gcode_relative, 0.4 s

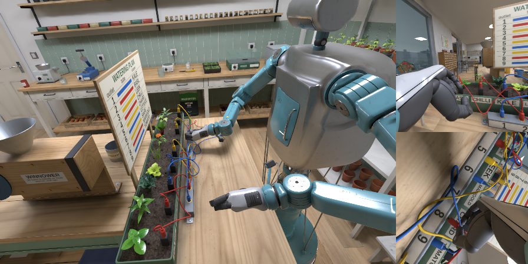R 546 -202 73, 65 -72 -24, 74 67 -1, 2, tips 17 31 106, 19 53 109, 6 43 75. L 443 334 170, 63 -43 -65, -76 -50 -41, 12, tips 17 -28 106, 17 -66 108, 6 -44 74. Base. Camera 481 696 652, 1 -84 -54, -100 3 -7

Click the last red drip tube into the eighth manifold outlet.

T1 G91 G1 X0.0 Y0.0 Z0.0 A0.0 B0.0 C0.0 S0.0
T1 M100 (thumb) 1.9 14.8 -6.7
T1 M100 (index) 3.0 -10.3 -8.6
T1 M100 (middle) -0.1 -0.1 -3.5
T2 G91 G1 X0.0 Y0.0 Z0.0 A0.0 B0.0 C0.0 S12.4
